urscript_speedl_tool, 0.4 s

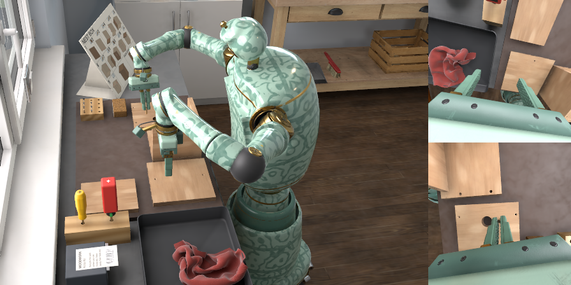R -203 1114 1720, 11 94 -33, -93 -2 -36, 6. L -85 978 1209, 0 100 0, -18 0 98, 80. Base. Camera 1215, 3 59 80, 100 -6 0

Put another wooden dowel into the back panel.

speedl(in_tool([0.105, -0.107, 0.045, 0.37, 0.00, -0.98]), a=5) # right
rq_move(255) # right
speedl(in_tool([0.000, 0.000, 0.000, 0.00, 0.00, 0.00]), a=5) # left
rq_move(71) # left
set_base([0.000, 0.000, 0.000])
